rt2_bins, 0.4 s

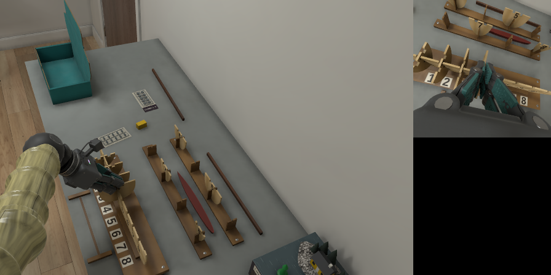R 618 -319 115, 60 -10 -79, -17 -99 0, 3. Camera 374 -966 948, 47 55 -69, 80 -59 8

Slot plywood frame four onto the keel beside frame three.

0 128 128 120 128 128 128 211
